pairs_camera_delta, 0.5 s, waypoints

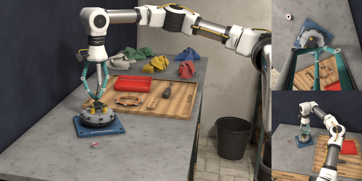R -147 25 1405, -3 94 33, -31 -32 89, 0, tips 0 -5 198, 5 4 198, -5 3 198. Base. Camera 609, 2 -94 -34

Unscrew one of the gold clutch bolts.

position x=+0 y=+4 z=+0 rotation rx=+1.7 ry=-68.4 rz=-24.3 grip=+1 thumb thumb_x=+0 thumb_y=+8 thumb_z=-3 index index_x=-12 index_y=-8 index_z=-5 middle middle_x=+13 middle_y=-8 middle_z=-5
